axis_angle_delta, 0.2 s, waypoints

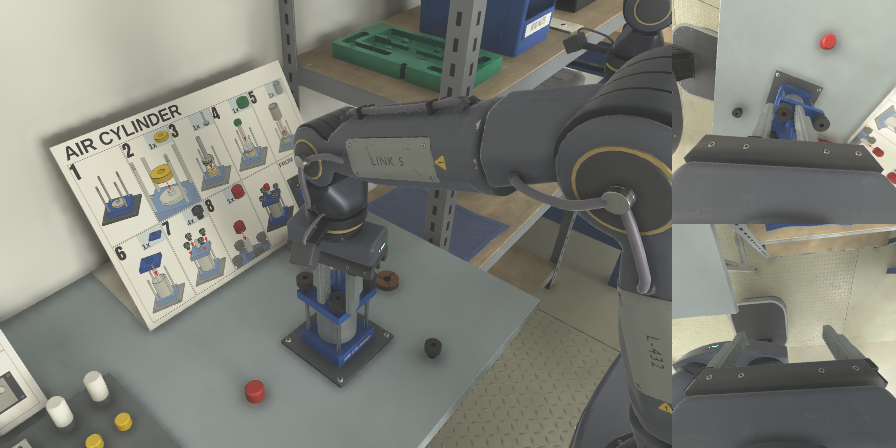R 329 -235 207, 0 0 -100, 0 -100 0, 110. L 471 224 137, 0 0 -100, 97 25 0, 30. Base. Camera 141 588 650, 53 -58 -62, -74 -67 -1

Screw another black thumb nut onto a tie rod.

right position: 0.0 0.0 0.0
left position: 0.0 0.0 0.0; rotation: 0.00 0.00 1.00 29.6
base: 0.0 0.0 0.0
